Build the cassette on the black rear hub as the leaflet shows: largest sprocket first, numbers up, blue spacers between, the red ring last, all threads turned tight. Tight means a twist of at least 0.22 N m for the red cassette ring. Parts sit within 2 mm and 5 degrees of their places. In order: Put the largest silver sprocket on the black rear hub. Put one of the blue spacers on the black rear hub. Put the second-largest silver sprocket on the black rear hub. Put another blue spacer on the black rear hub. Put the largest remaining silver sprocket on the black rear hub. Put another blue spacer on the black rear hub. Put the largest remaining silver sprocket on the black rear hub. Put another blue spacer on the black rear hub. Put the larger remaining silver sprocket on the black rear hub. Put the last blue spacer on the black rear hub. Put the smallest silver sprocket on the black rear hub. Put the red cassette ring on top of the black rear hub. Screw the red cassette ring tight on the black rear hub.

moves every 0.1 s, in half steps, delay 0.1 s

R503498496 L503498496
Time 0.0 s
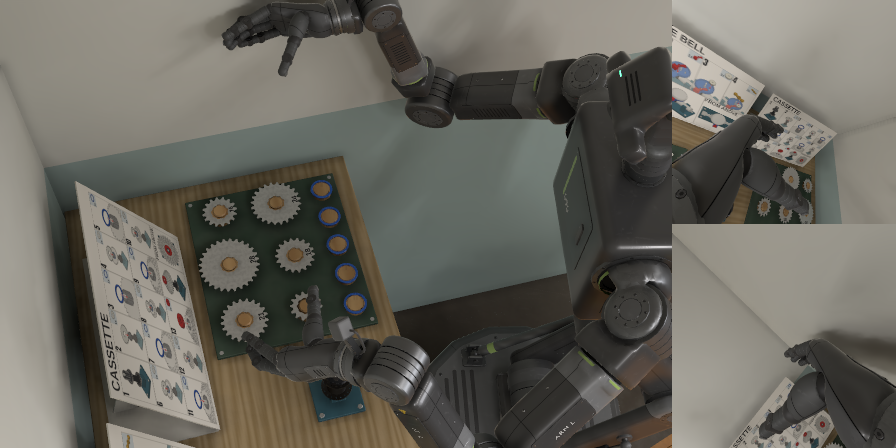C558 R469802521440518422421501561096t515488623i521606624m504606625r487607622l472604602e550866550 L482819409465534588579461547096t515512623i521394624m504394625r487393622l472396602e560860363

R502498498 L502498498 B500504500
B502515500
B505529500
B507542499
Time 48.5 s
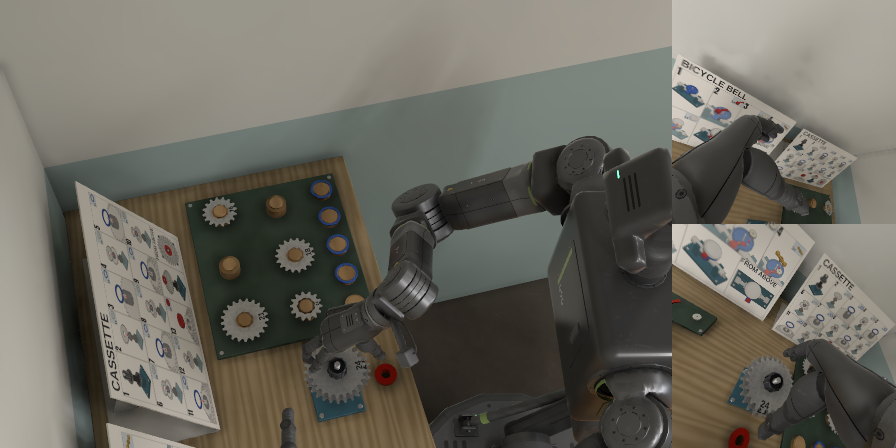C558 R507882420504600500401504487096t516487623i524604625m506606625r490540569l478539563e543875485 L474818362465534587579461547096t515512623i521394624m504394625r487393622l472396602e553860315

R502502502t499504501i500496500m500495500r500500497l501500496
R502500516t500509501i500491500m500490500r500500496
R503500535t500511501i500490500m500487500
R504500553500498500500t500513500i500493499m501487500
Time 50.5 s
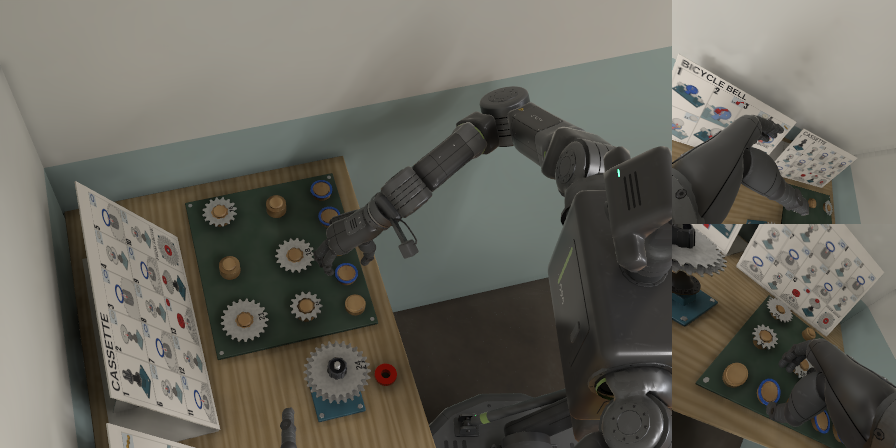C558 R508907482499600499402499480054t515512624i524581625m506582625r490540566l478539560e587870540 L474818362465534588579461547096t515512623i521394624m504394625r487393622l472396602e553860315

hold
R501502496
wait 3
R503502494
hold
hold
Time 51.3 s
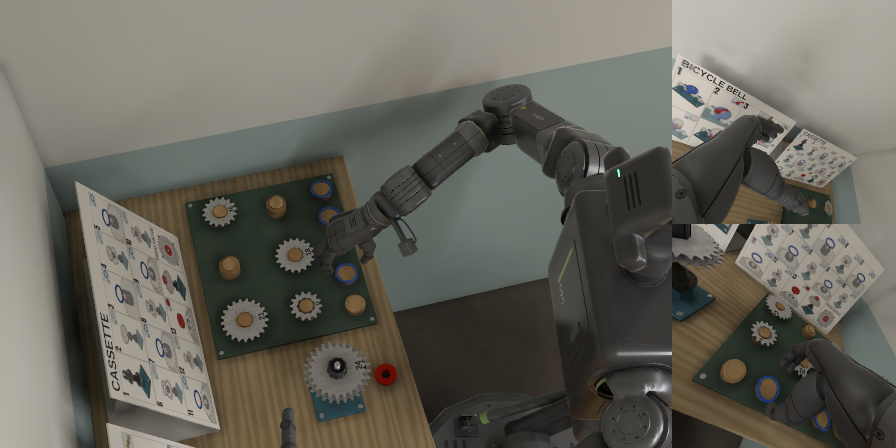C558 R508908482499600499402499480054t515512624i524581625m506582625r490540566l478539560e587869540 L474818362465534587579461547096t515512623i521394624m504394625r487393622l472396602e553860315

hold
R503516494
R501532494
R503542494
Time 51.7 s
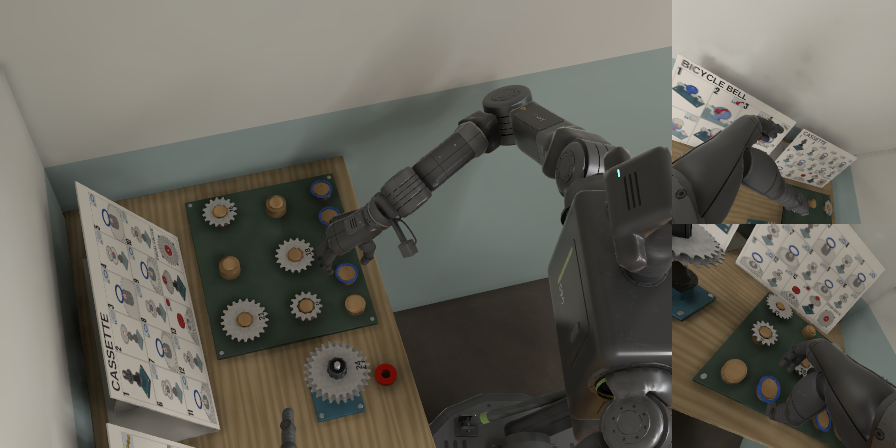C558 R508909482499600499402499480054t515512624i524581625m506582625r490540566l478539560e587870540 L474818362465534587579461547096t515512623i521394624m504394625r487393622l472396602e553860315

R503540496
R503534496502500502500
R501526496
R501514496
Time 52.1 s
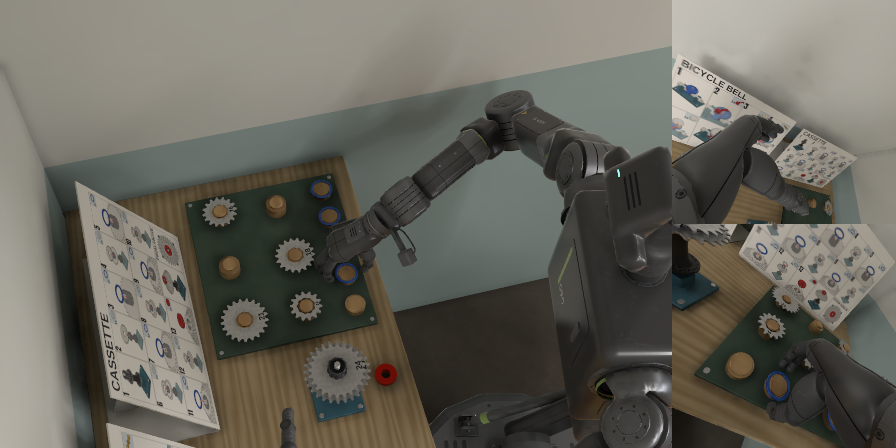C558 R508917482498600500402498480054t515512624i524581625m506582625r490540566l478539560e590873539 L474818362465534587579461547096t515512623i521394624m504394625r487393622l472396602e553860315

R501506496
hold
Rt500503500i500497500m500498500
R503502496t500505500i500495500m500495500
Ri500495500
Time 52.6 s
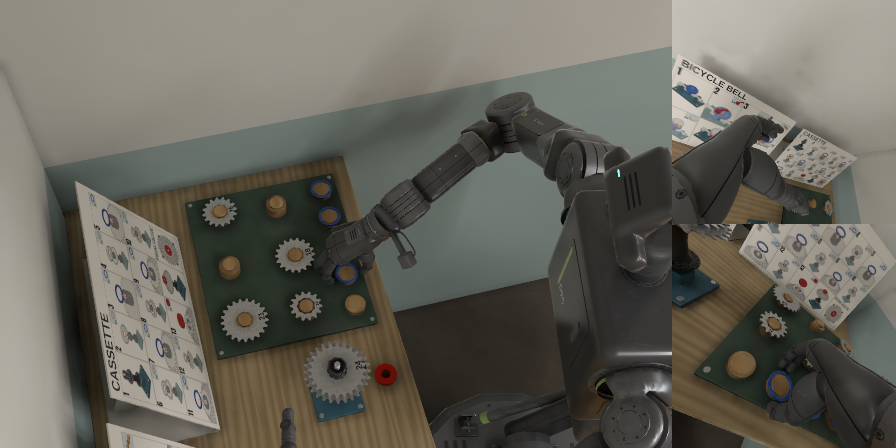C558 R508917482498600500402498480049t515515624i524579625m506579625r490540566l478539560e590873538 L474818362465534587579461547096t515512623i521394624m504394625r487393622l472396602e553860315

Rt500504500i500495500m500495500
Rt500504500i500496500m500495500
Rt500501500i500499500m500499500
Rt500502500i500499500r500501498l501500498
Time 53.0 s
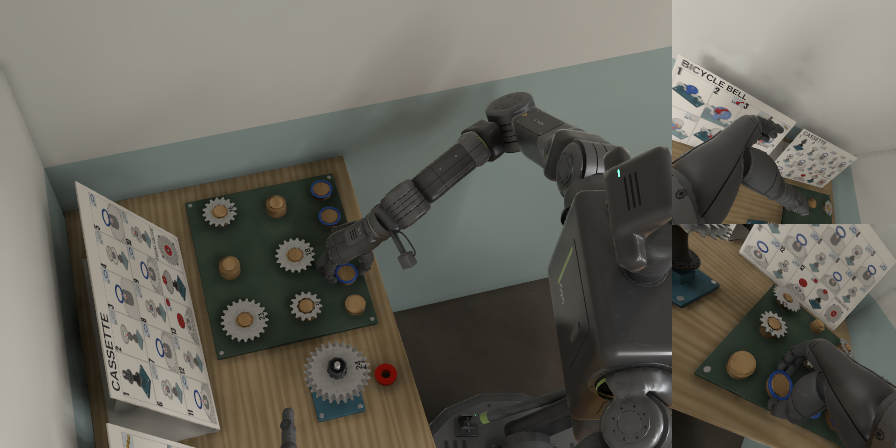C558 R508917482498600500402498480042t515518625i524574626m506575625r490540566l478539560e590873538 L474818362465534587579461547096t515512623i521394624m504394625r487393622l472396602e553860315

Rt500503500i500498500m500499500
Rr500500497l500500498
Rm500498500r500500498
Rt500504500l500500499
Rt500504499
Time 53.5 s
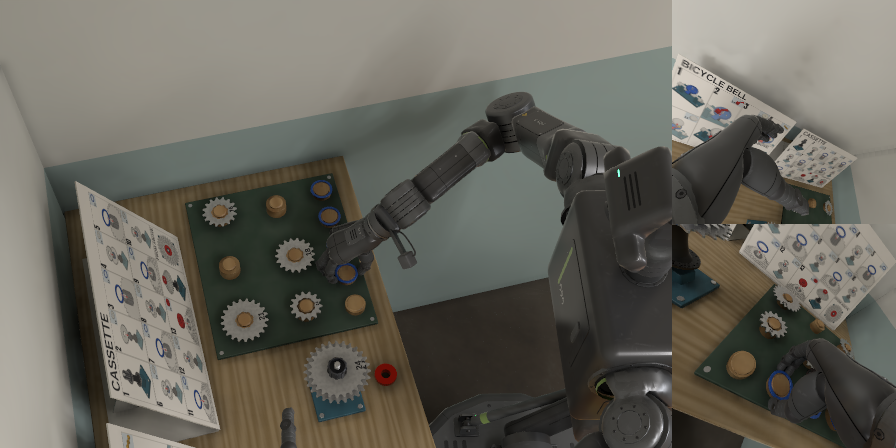C558 R508917482498600500402498480041t515519625i524573626m506575625r490540563l478539557e590873538 L474818362465534587579461547096t515512623i521394624m504394625r487393622l472396602e553860315

hold
hold
R503494496
R501484496
R501468492
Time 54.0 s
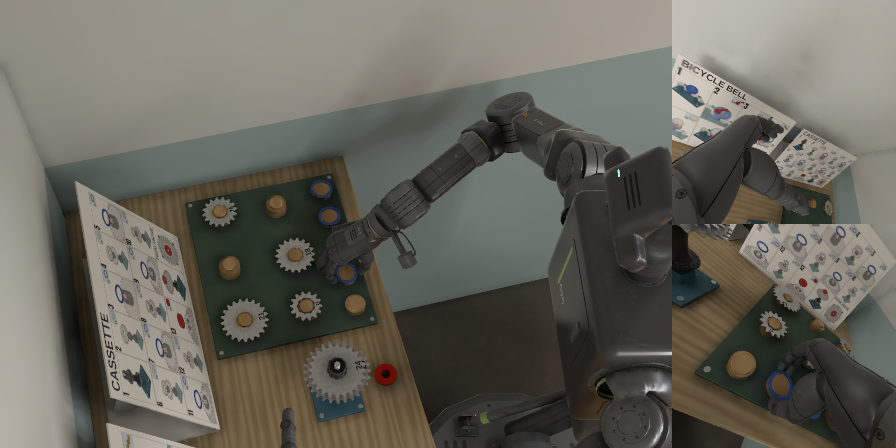C558 R508917482498600500402498480040t515519624i524574626m506575625r490540563l479539557e590873538 L474818362465534587579461547096t515512623i521394624m504394625r487393622l472396602e553860315

R500456486500498500500
R498442471500494500500
R497434453500488500500
R497430429500482500500
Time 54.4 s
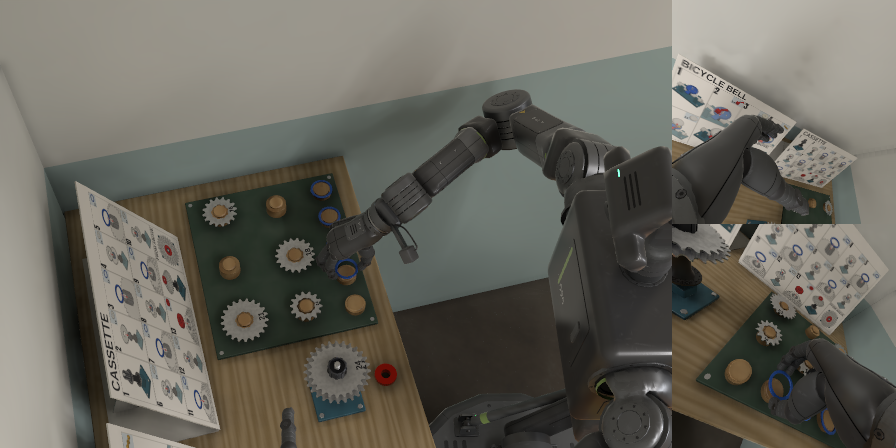C558 R508908479498600500403498478040t515519624i524574626m506575625r490540563l479539557e585872538 L474818362465534587579461547096t515512623i521394624m504394625r487393622l472396602e553860315

R496430410500478500500
R493430400500474500500
R492430396500472500500
R492434394500472500500
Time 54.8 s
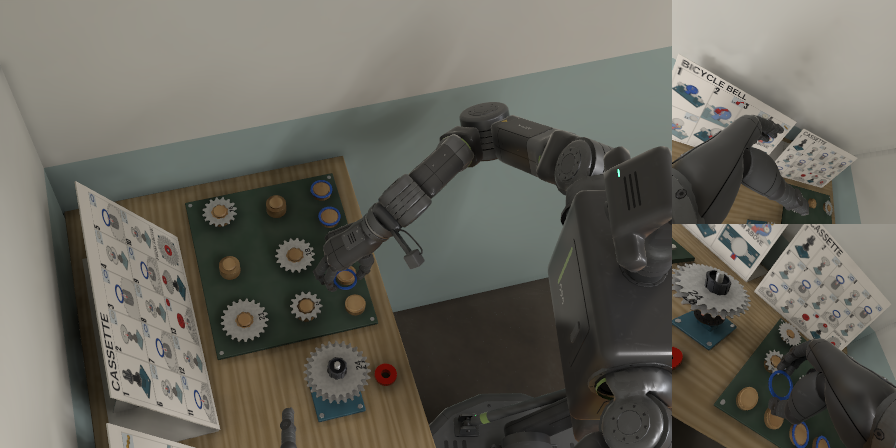C558 R507894463498600500407498463040t515519624i524574626m506575625r490540563l479539557e569874528 L474818362465534587579461547096t515512623i521394624m504394625r487393622l472396602e553860315

R493440390500472500500
R493452386500474500500
R494466384500476500500
R493484386500480500500
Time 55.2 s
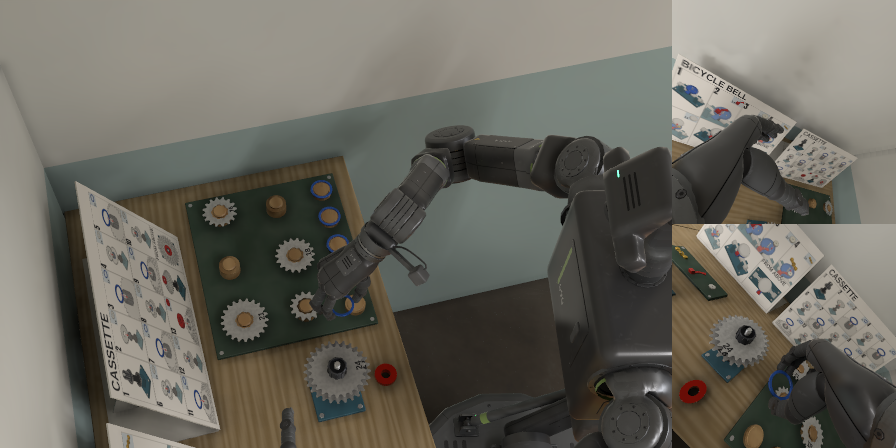C558 R505883443498600499415498447040t515519624i524574626m506575625r490540563l479539557e553873512 L474818362465534587579461547096t515512623i521394624m504394625r487393622l472396602e553860315

R494500394500486500500
R496516410
R496528433
R498534459
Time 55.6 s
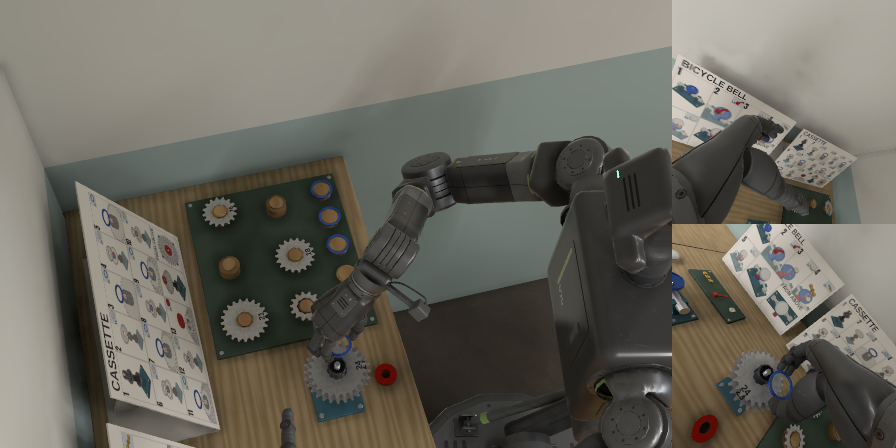C558 R504883426498600500420498441040t515519624i524574626m506575625r490540563l479539557e547873501 L474818362465534587579461547096t515512623i521394624m504394625r487393622l472396602e553860315

R501530480
R501520492t501503500i499498499m500498499
hold
hold
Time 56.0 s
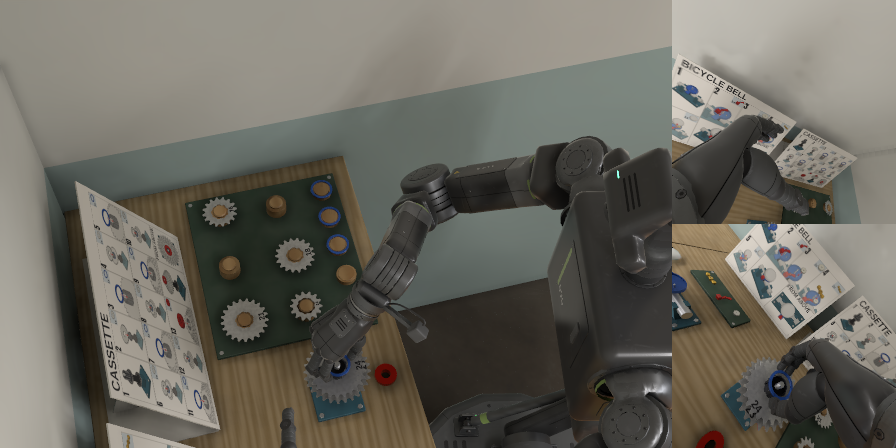C558 R504888421498600499419498441040t515519624i523573625m506574625r490540563l479539557e548876498 L474818362465534587579461547096t515512623i521394624m504394625r487393622l472396602e553860315

hold
hold
R501504496504500501500
R501506496504500499500
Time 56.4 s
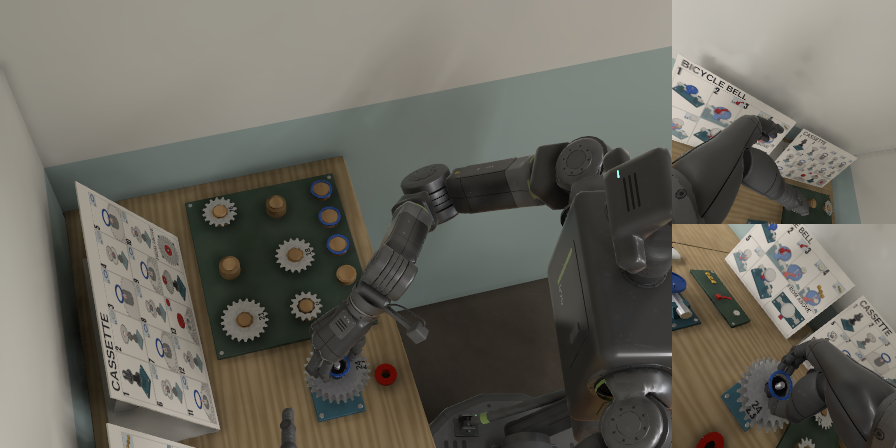C558 R503888421498600500419498441040t516518624i523573625m506574625r490540563l479539557e548876497 L474818362465534588579461547096t515512623i521394624m504394625r487393622l472396602e553860315

R501508496504500499500
hold
R500506498
R500506498
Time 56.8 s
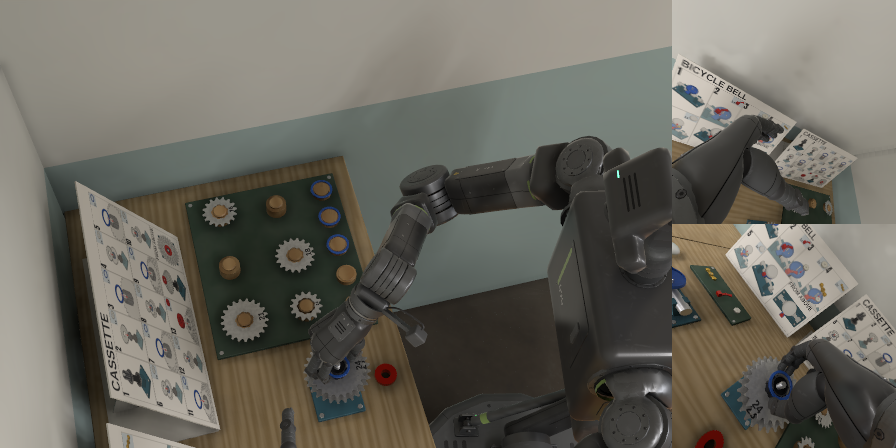C558 R503889420498600502419500441040t516518624i523573625m506574625r490540563l479539557e547876497 L474818362465534587579461547096t515512623i521394624m504394625r487393622l472396602e553860315

R502506498
R503506496
R503506496
hold
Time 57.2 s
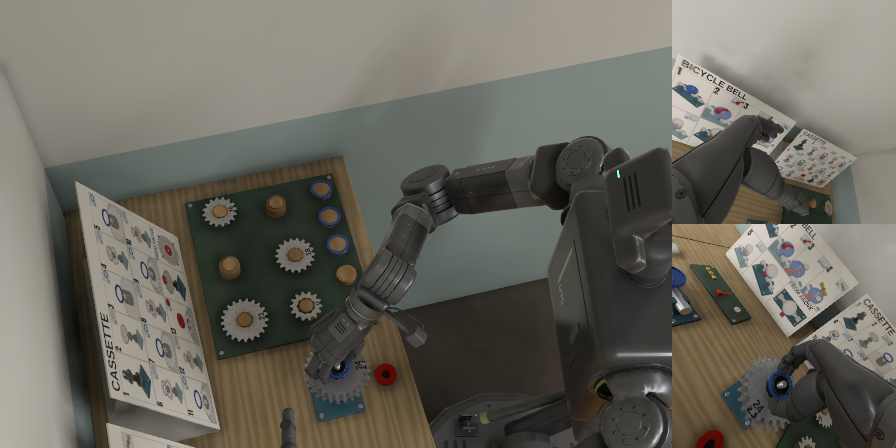C558 R503890421498600502419500441040t516518624i523573625m506574625r490540563l479539557e548876497 L474818362465534587579461547096t515512623i521394624m504394625r487393622l472396602e553860315

R503504496
hold
Rt499504499i501499500m500499500
hold
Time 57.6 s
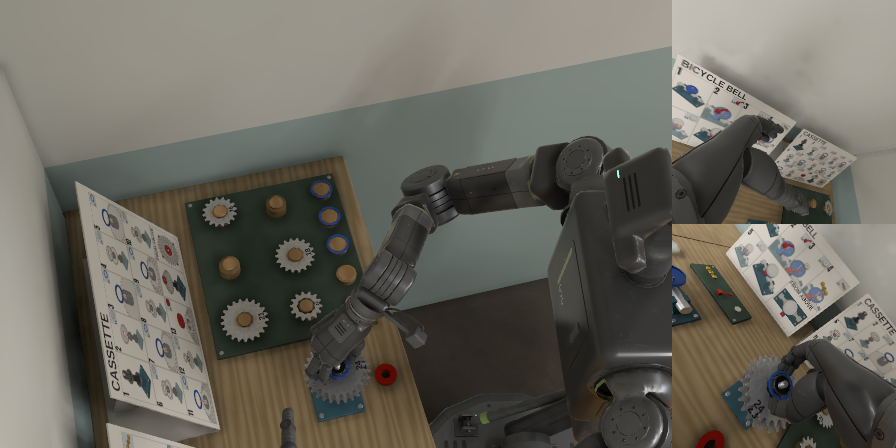C558 R503890420498600502419500441040t516518624i523573625m506574625r490540563l479539557e548876497 L474818362465534587579461547096t515512623i521394624m504394625r487393622l472396602e553860315

hold
R500506498
R500510498498500502500t500502500
R500510498t500501500m500499500
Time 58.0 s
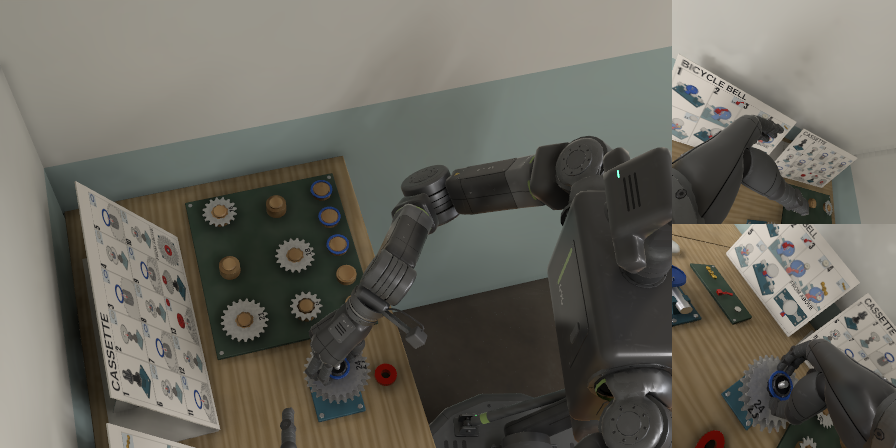C558 R503891421498600501419499441041t515518624i524573625m506574625r490540563l479539557e548877497 L474818362465534587579461547096t515512623i521394624m504394625r487393622l472396602e553860315

Rt500499500i500501500m500501500
Rt500499500i500502500m500502500
Rt500498500i500503500m500503500
Rt500498500i500503500m500503500
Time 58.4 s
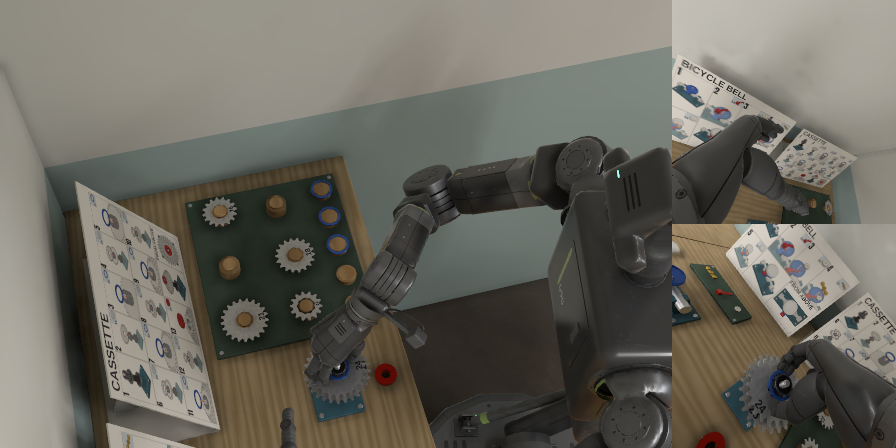C558 R503892421498600500419498441044t514517624i524575625m506576625r490540563l479539557e549877498 L474818362465534587579461547096t515512623i521394624m504394625r487393622l472396602e553860315

Rt500496500i500504500m500503500
Rt500497500
Ri500503500m500502500r500500502l500500501
Rl500500502
Rt501500500r500500502
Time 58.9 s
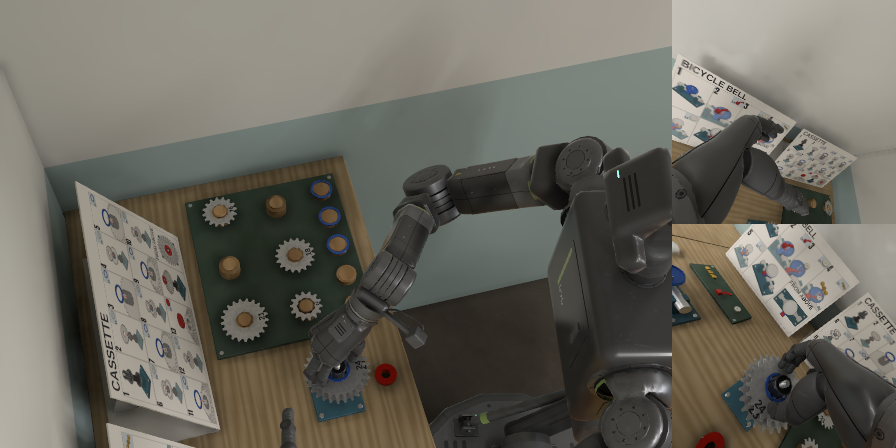C558 R503891421498600500419498441052t514513624i524580625m507580625r490540565l478539558e549877498 L474818362465534587579461547096t515512623i521394624m504394625r487393622l472396602e553860315

hold
Rr500500501l500500501
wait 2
R503492496
R503482496
R503468496
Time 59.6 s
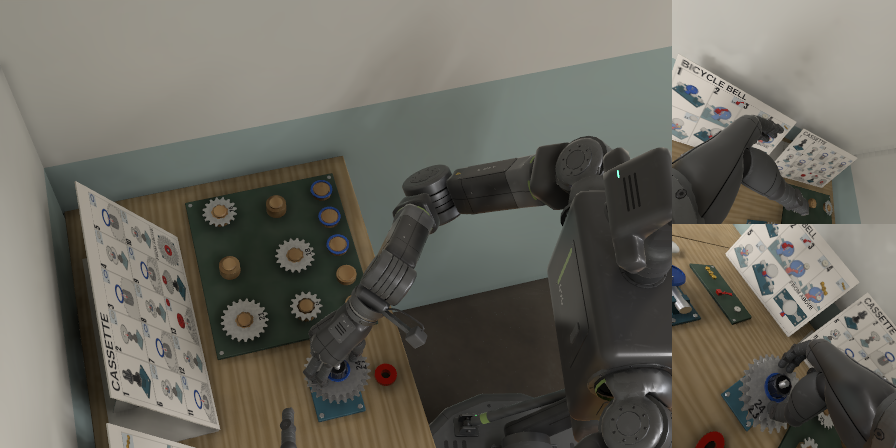C558 R503890421498600501419498441052t515513624i524580625m507580625r490540566l478539559e548877497 L474818362465534587579461547096t515512623i521394624m504394625r487393622l472396602e553860315

R498462500t500497500i499503500m500503500
R484458512t500492500i499509500m500508500
R464460527500502500500t500487500i500514500m500513500
R440474545500504500500t500483500i500516500m500516500
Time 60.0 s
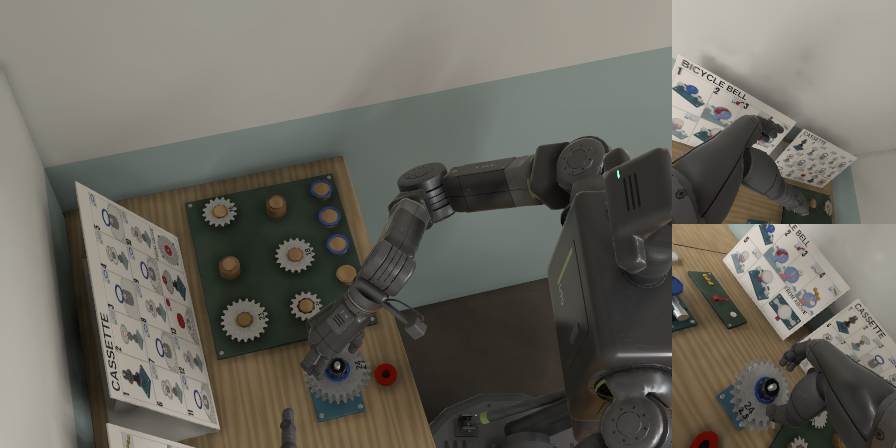C558 R500882423498600500419498441068t515506624i524589625m507588625r490540566l478539559e545873498 L474818362465534588579461547096t515512623i521394624m504394625r487393622l472396602e553860315

R426490558500504500500t500484499i500515500m500516500
R417508566500506498500t500490499
R417520564500508498500
R420536563500508498500
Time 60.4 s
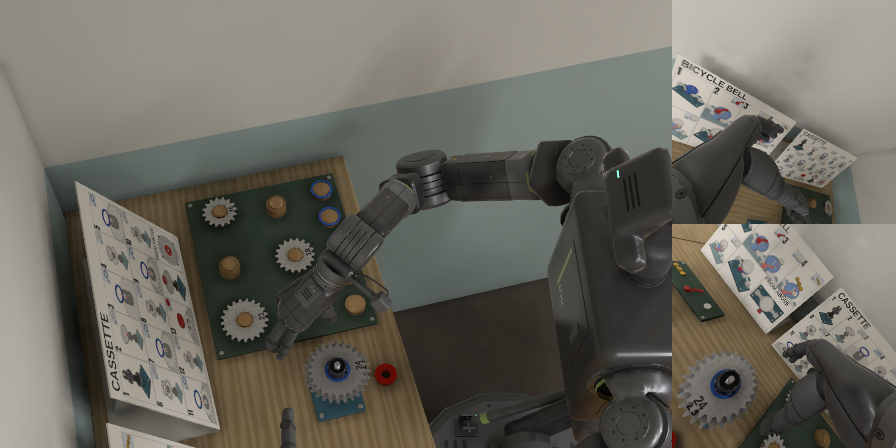C558 R485882435499600501417500444096t515490623i524604625m507604625r490540566l478539559e544869503 L474818362465534587579461547096t515512623i521394624m504394625r487393622l472396602e553860315

R424548559500508500500
R431560556500508500500
R435568553500508500500
R442566546500506500500
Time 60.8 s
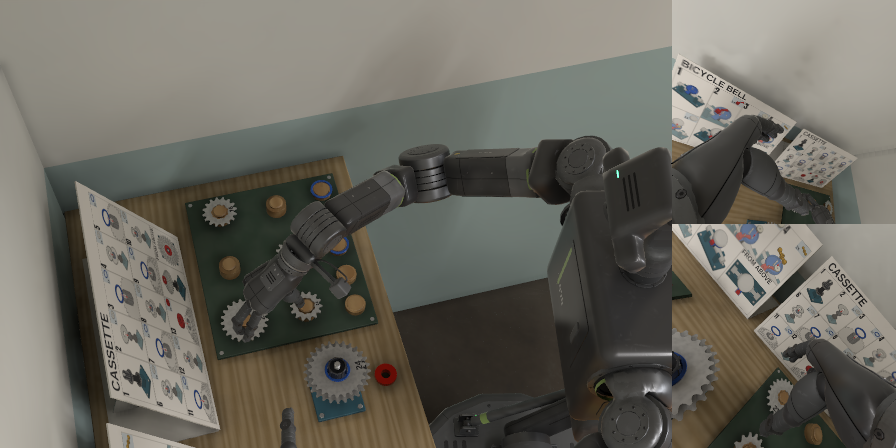C558 R473891444500600500415500448096t515490623i524604625m507604625r490540566l478539559e545869505 L474818362465534587579461547096t515512623i521394624m504394625r487393622l472396602e553860315

R450560539500504500500
R459550532
R466544525500502502500
R475534518
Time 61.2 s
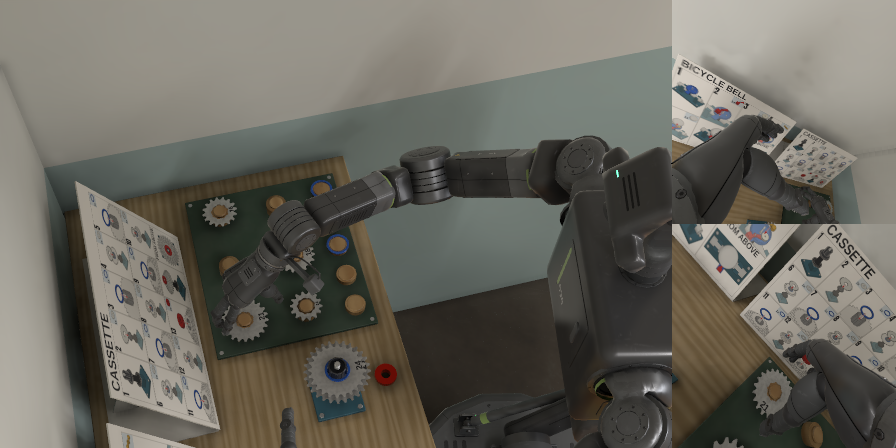C558 R462902453500600500413500450096t515490623i524604625m507604625r490540566l478539559e546870504 L474818362465534587579461547096t515512623i521394624m504394625r487393622l472396602e553860315

R484526512
R493514507
hold
hold
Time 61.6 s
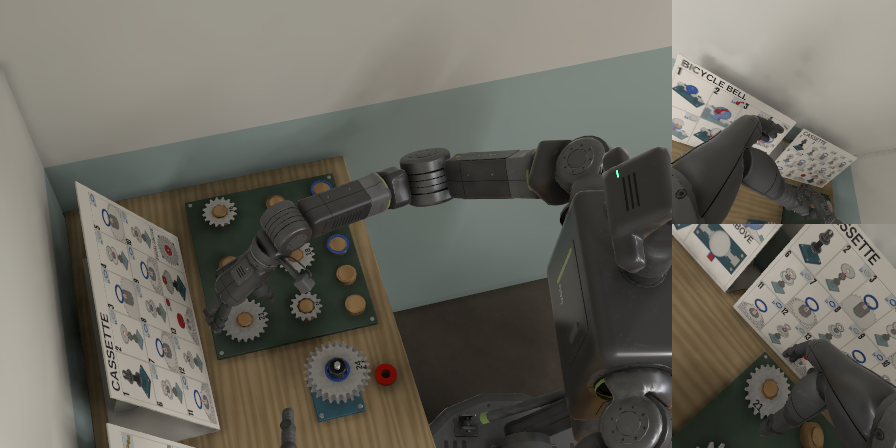C558 R460906455500600500413500450096t515490623i524604625m507604625r490540566l478539559e546871504 L474818362465534587579461547096t515512623i521394624m504394625r487393622l472396602e553860315

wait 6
R502514498
R502528498
R504542499
R504540499
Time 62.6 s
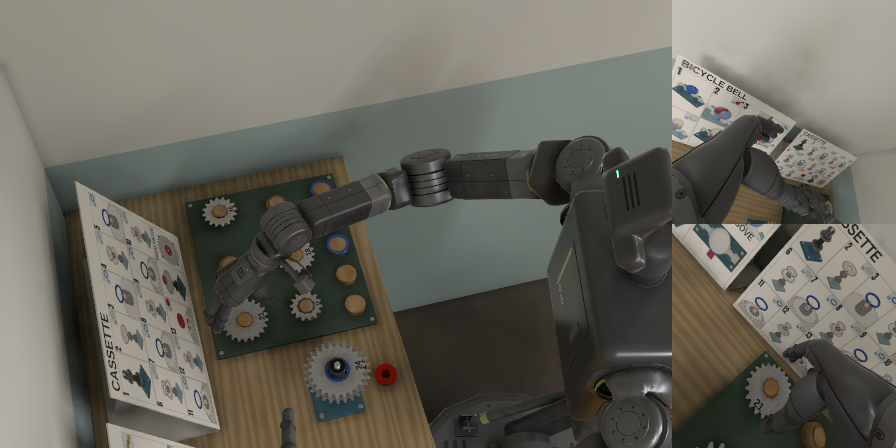C558 R460909455500600500413500450096t515490623i524604625m507604625r490540566l478539559e547872504 L474818362465534587579461547096t515512623i521394624m504394625r487393622l472396602e553860315

R502534498
R503524496
R503514496
hold
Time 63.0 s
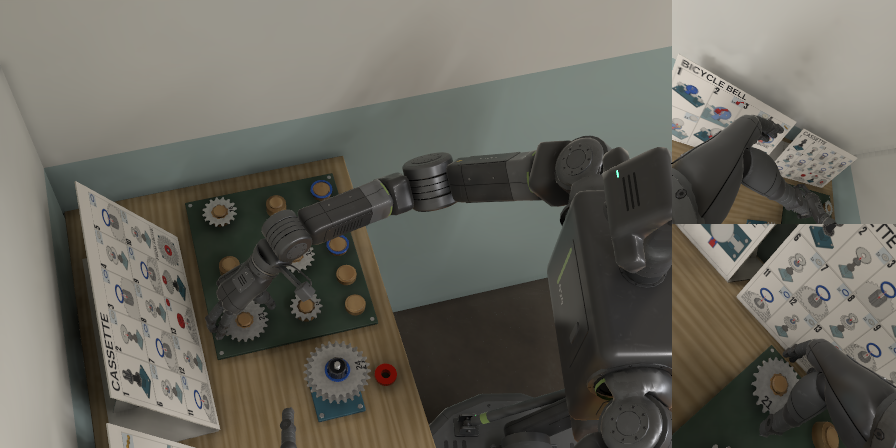C558 R460915455500600500413500450096t515490623i524604625m507604625r490540566l478539559e548874503 L474818362465534587579461547096t515512623i521394624m504394625r487393622l472396602e553860315

hold
Rt500506501i500497500m500497500
Rt500508501i500491500m500492500
Rt500507501i500489500m500488500
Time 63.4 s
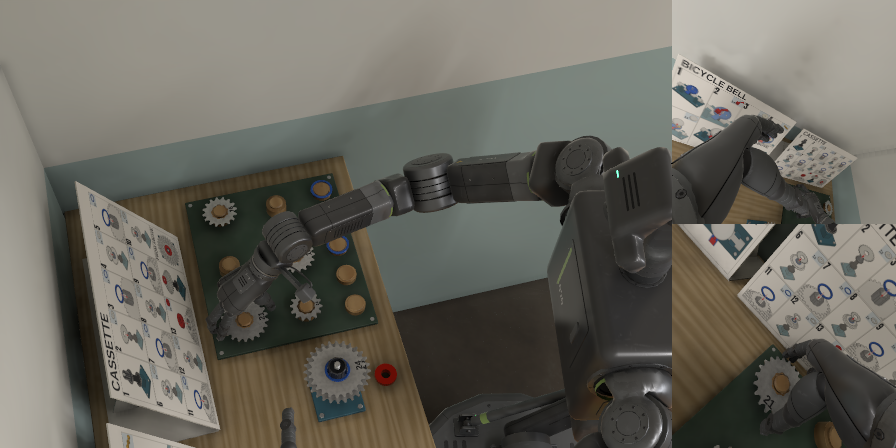C558 R460915455500600500413500450090t515495624i524599625m507600625r490540566l478539559e548874503 L474818362465534587579461547096t515512623i521394624m504394625r487393622l472396602e553860315

Rt500505500i500495500m500495500
Rt500501500i500499500m499500500
Rt500507501i500498501m499500500r500500499l501500499
Rt500509502i500496501m500497500r500500497l501500497
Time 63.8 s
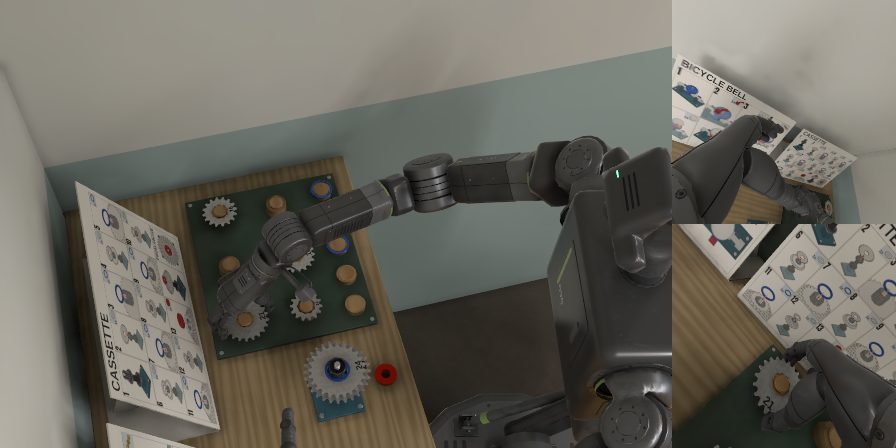C558 R460915455500600500413500450085t515496624i524596625m506596625r490540566l478539559e548874503 L474818362465534587579461547096t515512623i521394624m504394625r487393622l472396602e553860315

hold
Rt500508501i499494501m501496500r500500497l501500497
Rr500500497l500500498
Rm500496500l500500498
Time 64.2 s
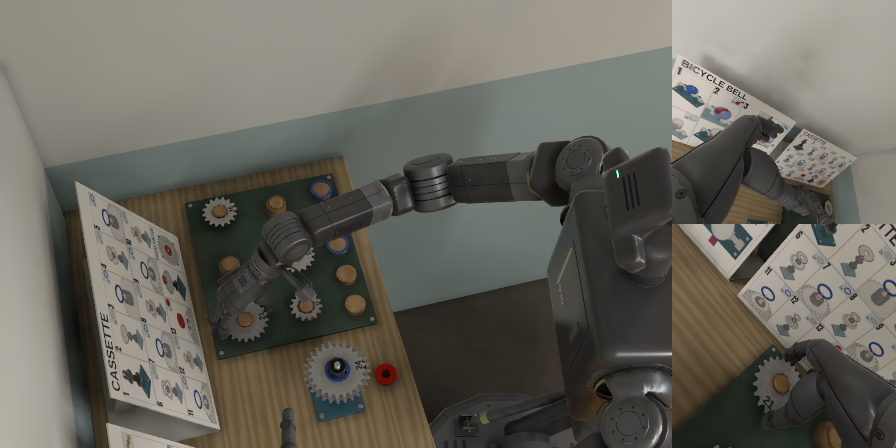C558 R460915455500600500413500450084t515497625i524596625m506596625r490540562l479539556e548874503 L474818362465534587579461547096t515512623i521394624m504394625r487393622l472396602e553860315

Rr500500497l500500498
R503496496
R503488496t501508501i500495500r500501498l500501498
R503476496e499486518
R505464497
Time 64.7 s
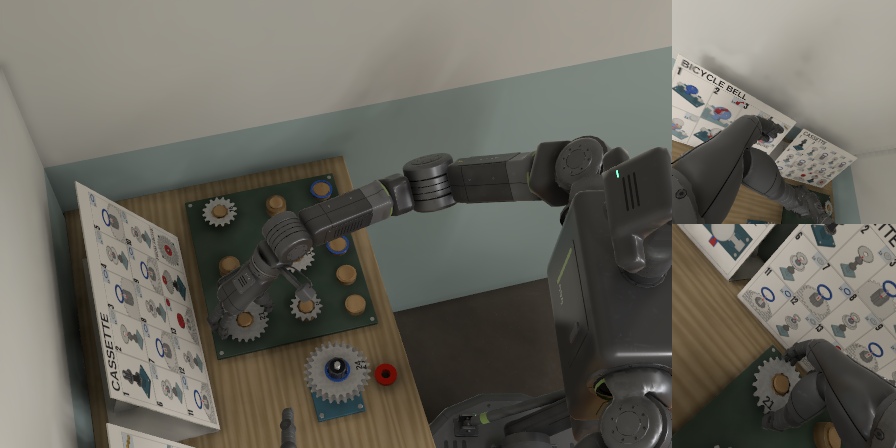C558 R460914455500600500413500450083t515497624i524595625m506596625r490540559l479540553e548874503 L474818362465534587579461547096t515512623i521394624m504394625r487393622l472396602e553860315

R512450490m500497500r499501499l500501499
R523438481500500498500
R535428469
R549422459
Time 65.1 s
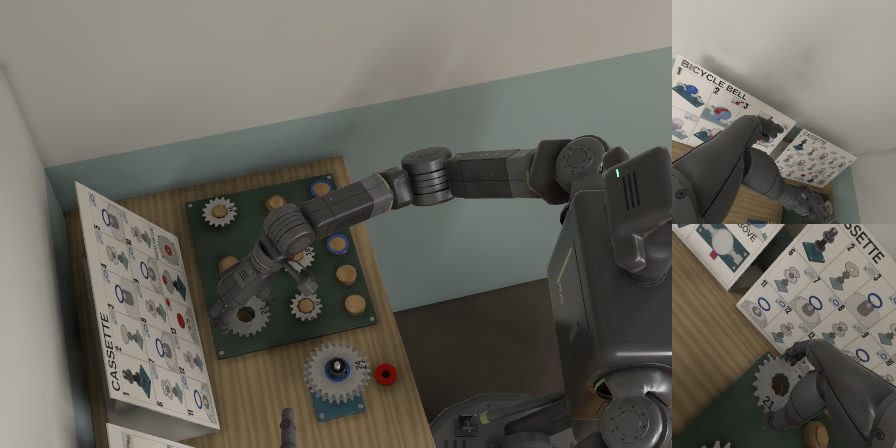C558 R461906454500600500413500450083t515497624i524595625m506595625r490542558l478541552e547871505 L474818362465534587579461547096t515512623i521394624m504394625r487393622l472396602e553860315

R560422449
R567420446500500498500
R574426441
R579440435
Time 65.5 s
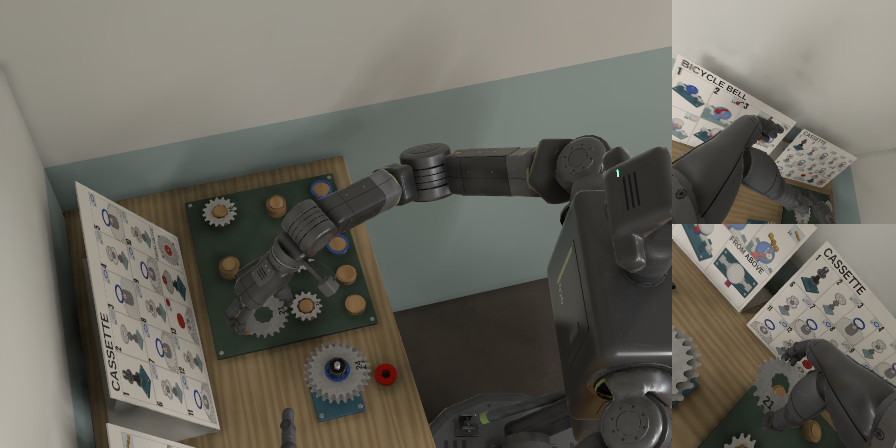C558 R472891446500600500413500451083t515497624i524595625m506595625r490542558l478541552e546869505 L474818362465534588579461547096t515512623i521394624m504394625r487393622l472396602e553860315

R586460428500500498500
R588478427
R588492427
R583502432500500498500
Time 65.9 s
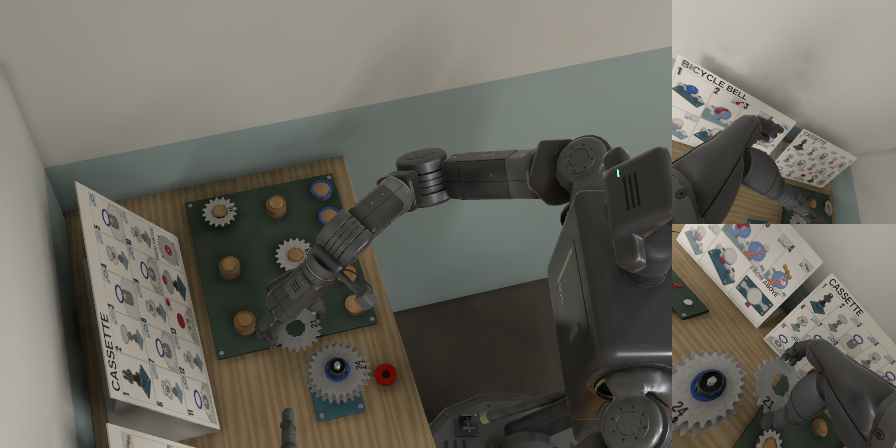C558 R487882434501600500413500451083t515497624i524595625m506595625r490542558l478541552e544869501 L474818362465534587579461547096t515512623i521394624m504394625r487393622l472396602e553860315

R572514442
R555524456
R537532469
R521532483
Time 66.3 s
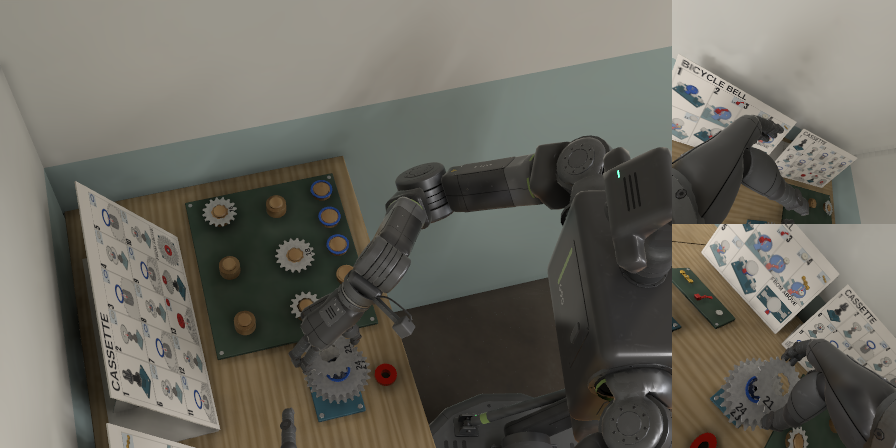C558 R501884422501600500413501451083t515497624i524595625m506595625r490542558l478541552e546874495 L474818362465534588579461547096t515512623i521394624m504394625r487393622l472396602e553860315

R510526489
hold
hold
hold
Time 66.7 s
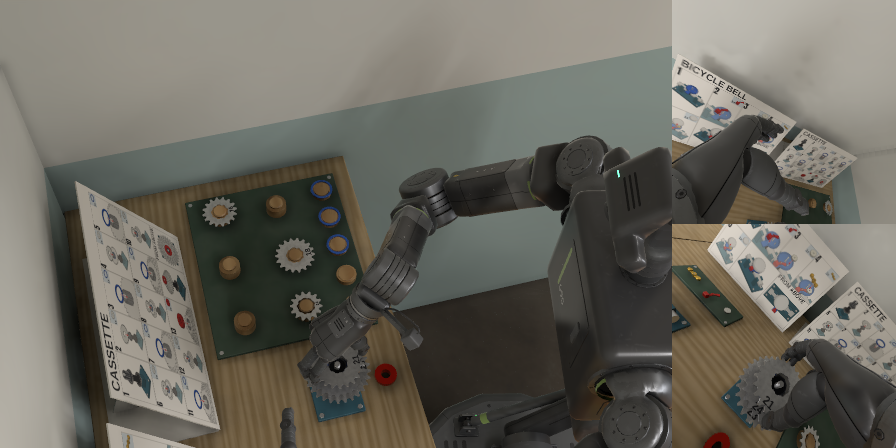C558 R503888421501600500413501451083t515497624i524595625m506595625r490542558l478541552e547876495 L474818362465534587579461547096t515512623i521394624m504394625r487393622l472396602e553860315

hold
R502502498
R500506498502500502500
R500508498
R500508498
R502506498
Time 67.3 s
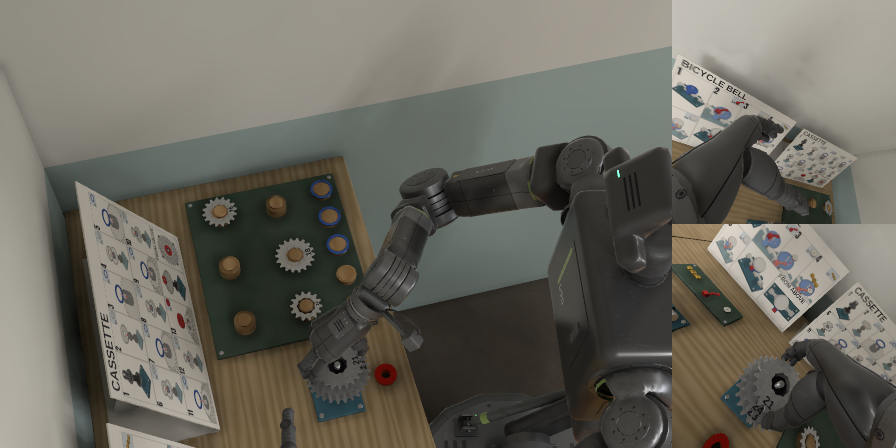C558 R503889421500600501413501451083t515497624i524595625m506595625r490542558l478541552e547876495 L474818362465534587579461547096t515512623i521394624m504394625r487393622l472396602e553860315

R502506498
R503506496
hold
R503504496
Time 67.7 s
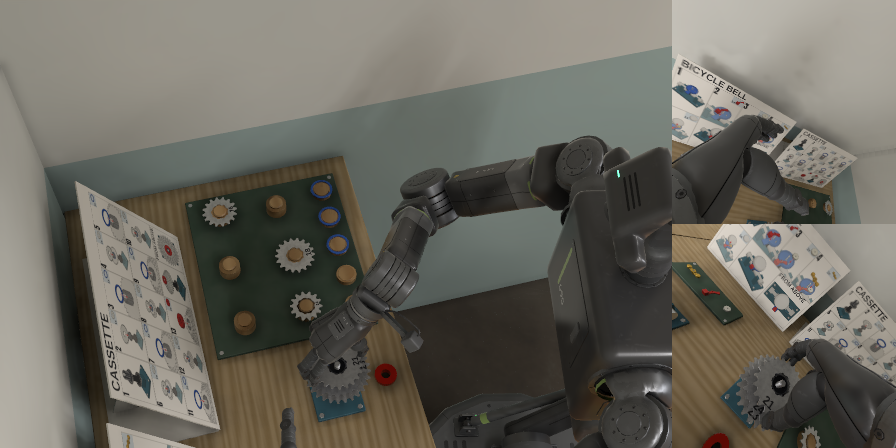C558 R503890421500600501413501451083t515497624i524595625m506595625r490542558l478541552e548877495 L474818362465534587579461547096t515512623i521394624m504394625r487393622l472396602e553860315

R503504496
R503506496
hold
R500504498
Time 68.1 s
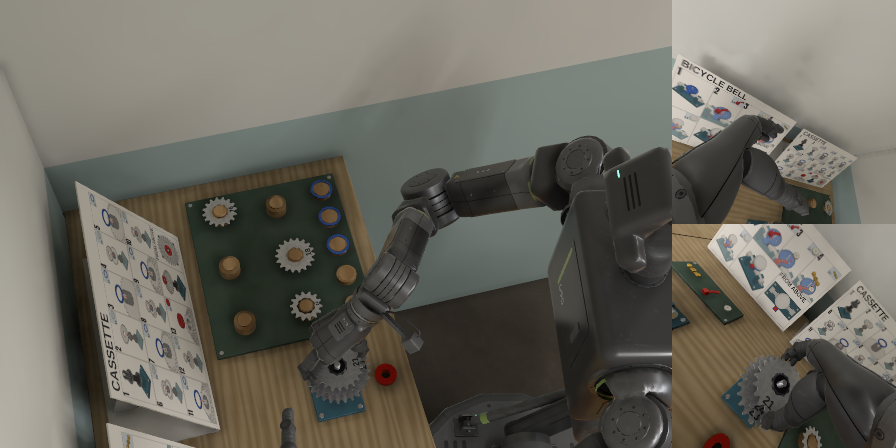C558 R503890421500600501413501451083t515497624i524595625m506595625r490542558l478541552e548877495 L474818362465534587579461547096t515512623i521394624m504394625r487393622l472396602e553860315

hold
Rt499508501i499495501m501497500r500501500
hold
hold
